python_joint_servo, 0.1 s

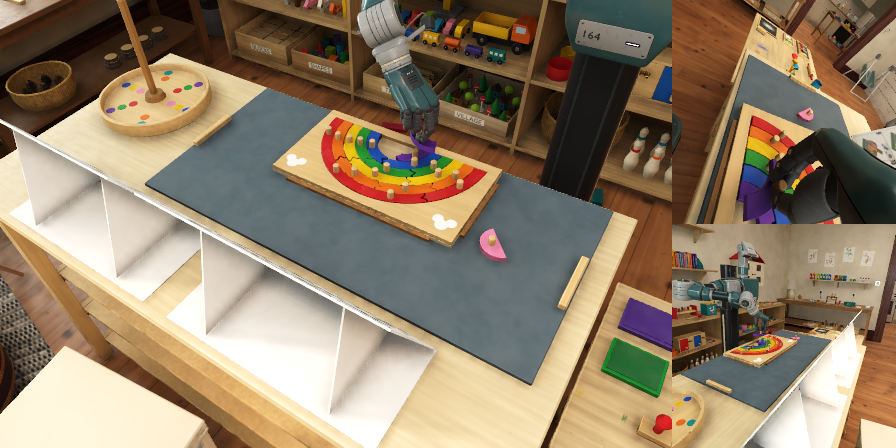R joints 95 90 -102 123 111 -55 -44, 382 -245 94, 0 1 -100, 37 93 1, 6, tips 15 36 124, 24 56 126, 6 57 125, -10 41 63, -22 39 57. Torso joints 585. Base. Camera 1189 148 780, -54 -42 -73, -56 83 -6
arm.servo_j([1.656, 1.568, -1.773, 2.154, 1.940, -0.963, -0.764])
arm.gripper.move(0.006)
arm.move_thumb(0.015, 0.036, 0.124)
arm.move_index(0.024, 0.056, 0.126)
arm.move_middle(0.006, 0.057, 0.125)
arm.move_ring(-0.010, 0.041, 0.063)
arm.move_little(-0.022, 0.039, 0.057)
torso.move(0.585)
base.move(0.000, 0.000, 0.000)

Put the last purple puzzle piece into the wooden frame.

arm.servo_j([1.681, 1.658, -1.777, 2.074, 1.957, -0.999, -0.806])
arm.gripper.move(0.000)
arm.move_thumb(0.016, 0.040, 0.123)
arm.move_index(0.023, 0.054, 0.125)
arm.move_little(-0.021, 0.039, 0.057)
torso.move(0.581)
